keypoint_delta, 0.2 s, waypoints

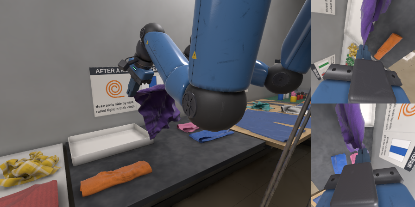R 87 62 800, -42 79 44, -54 -61 57, 3. L -95 78 624, -41 81 43, 56 59 -58, 3. Base. Camera 388, -1 20 98, 100 4 0

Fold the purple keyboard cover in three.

R520496481496494512494486516 L518510491499495509496488514 B500500500
